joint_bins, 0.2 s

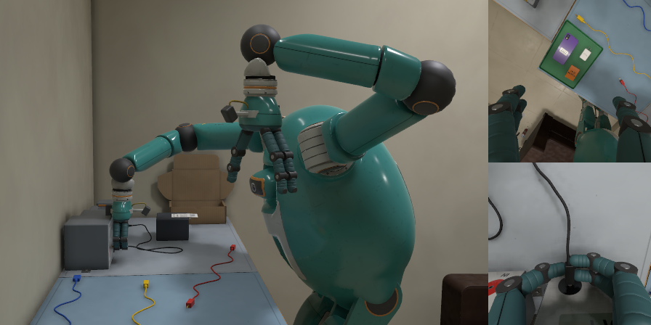R joints 94 59 -83 90 87 -74 -36, 540 -213 795, 1 -1 -100, 3 100 -1, 5, tips 0 -13 129, 12 8 130, -12 11 131. L joints 97 136 -59 120 -59 100 -46, 264 471 1092, 1 0 -100, 50 -87 0, 126, tips 0 75 145, 12 -74 147, -12 -74 147. Torso joints 427. Base. Camera 450 1436 1224, -16 -98 -10, -99 16 1

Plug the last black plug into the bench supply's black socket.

128 124 129 119 129 127 122 0 128 128 128 128 128 128 128 128 128 128 127 128 128 128 128 128 255 128 128 128 128 128 128 128 128 128 128 128 128 128
